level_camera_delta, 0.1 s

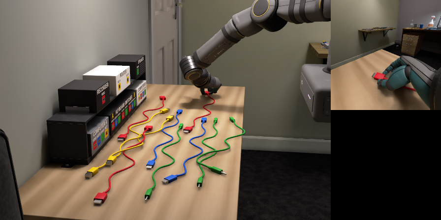R 148 394 1602, -17 70 70, 97 0 24, 7, tips 14 26 104, 13 55 105, 5 38 53. Base. Camera 1165, 0 28 96, 100 1 0

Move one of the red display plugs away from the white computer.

R500500500500500500501t500500500i500501500m500499501 B500500500
